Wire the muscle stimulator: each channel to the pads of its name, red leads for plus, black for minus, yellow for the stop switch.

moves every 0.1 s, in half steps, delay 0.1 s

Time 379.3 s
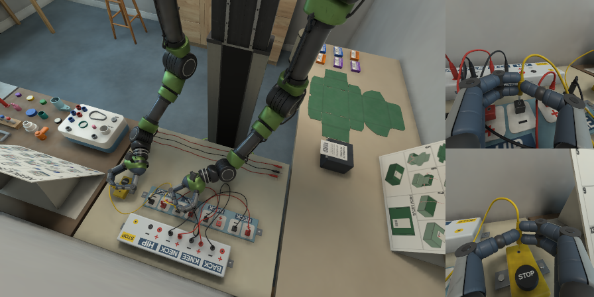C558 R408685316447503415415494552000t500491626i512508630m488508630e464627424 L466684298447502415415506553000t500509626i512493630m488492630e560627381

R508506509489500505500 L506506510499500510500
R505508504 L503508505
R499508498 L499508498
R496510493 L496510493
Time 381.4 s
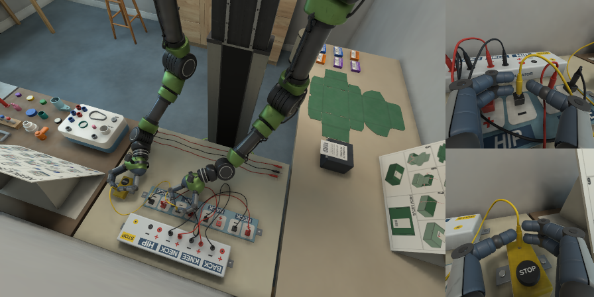C558 R408687316448507415415496552009t500486627i512512630m488513630e464627423 L466688299448516416416508553018t500518630i512483631m488483630e562628383

Lt500499499i500501500
Lm500501500
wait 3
L503498501
hold
hold
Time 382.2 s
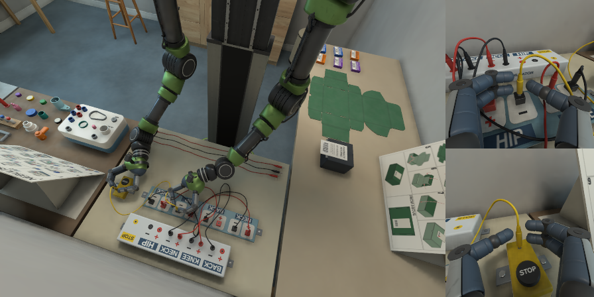C558 R408687316448507415415496552018t500482629i512516630m488517630e464627423 L466688299449518416416509553017t500518629i512483631m488484631e562627383

hold
R500498500
R501498497t500503500i500496500m500496500
Rt500504500i500495500m500495500
Rt500504500
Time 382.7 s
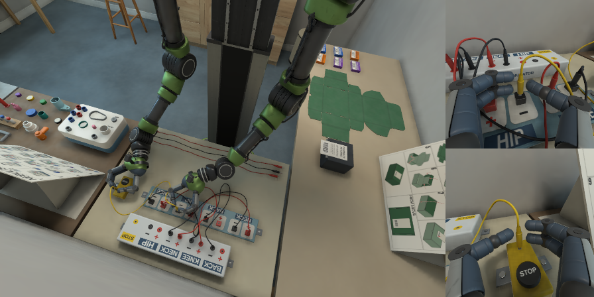C558 R408687315448507415415496552015t500483629i512515630m488515630e464627423 L466688299449518416416509553017t500518629i512483631m488484631e563627383

Rt500504500i500495500m500495500
Rt500504500i500495500m500495500
Rt500504500i500495500m500495500
Rt500499500i500495500m500501500
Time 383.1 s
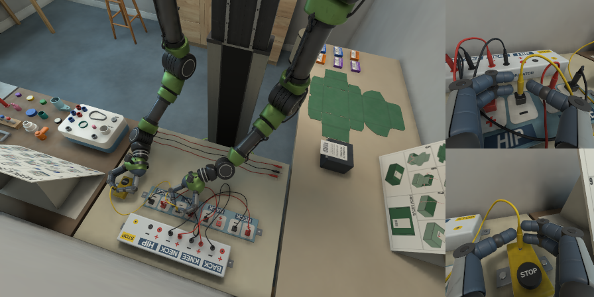C558 R408687315448507415415496552006t500487629i512510631m488510631e463627423 L466688299449518416416509553017t500518629i512483631m488484631e563627383

Rt500508495i500494496m500493496
Rt500517488i500488492m500487492 L501498502
Rt500520485i500486490m500484490
Rt500515490i500489493m500488493
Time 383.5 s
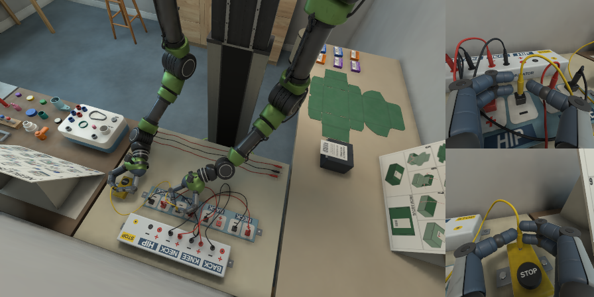C558 R408687315448507415415496552003t500488628i512508630m488509630e463627423 L466688299449518416416509553017t500518629i512483631m488484631e563627383

R502502503
R503506505
R503512508
R504518510t500516489i500487492m500486492
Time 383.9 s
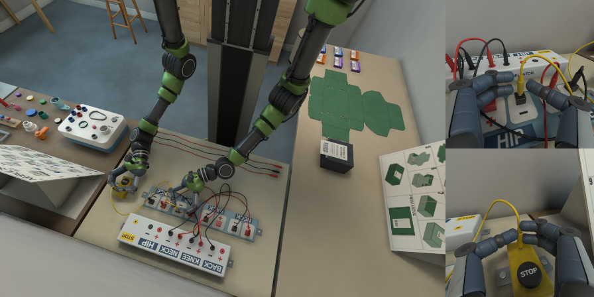C558 R408687315448507415415496552002t500490627i512508630m488509630e463627423 L466688299449518416416509553017t500518629i512483631m488484631e563627383

R504524510t500518487i500485491m500484490
R504528510t500519485i500484489m500483489
R504526510
hold
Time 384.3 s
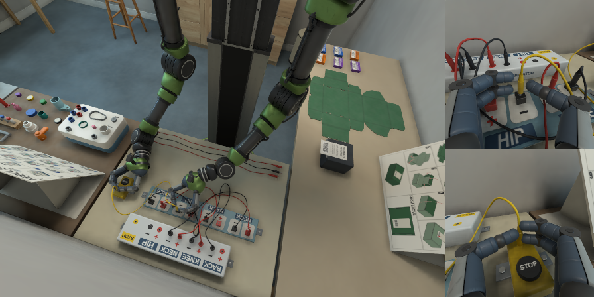C558 R409689316448506415415496552001t500490627i512508630m488509630e462627422 L467688299449517416416509553017t500518629i512483631m488484631e563627383

R500508504t500517487
R499500503i500485490
R498496501t500512492i500490493m500489492
R499494498t500501499i500501498m500500497
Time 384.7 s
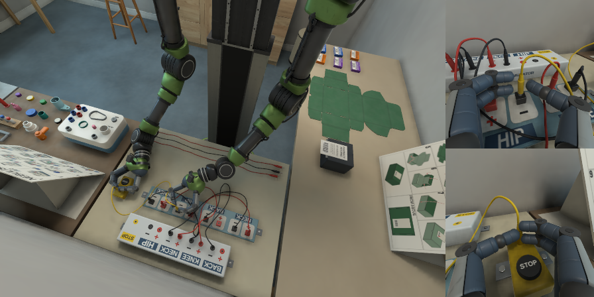C558 R409689316448507415415496552000t500491626i512507630m488508630e463627422 L466688299449518416416509553017t500518629i512483631m488484631e563628383

Rt500492503i500508501m500507500
Rt500490503i500509501m500508500
Rt500490504i500509502m500509502
Ri500504501m500504501
